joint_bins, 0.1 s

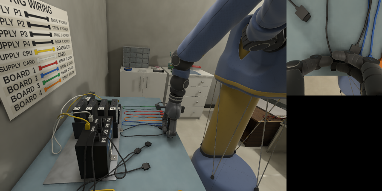R joints 120 30 121 127 39 -7 -54, 293 -717 810, 5 -5 -100, -100 7 -6, 3, tips 0 -16 158, 15 4 159, -15 15 160. Torso joints 684. Base. Camera 787 -902 1231, -91 9 -41, 7 100 7

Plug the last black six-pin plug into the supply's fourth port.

131 127 125 128 128 131 127 0 128 128 128 128 128 128 128 128 128 128 128 128 128
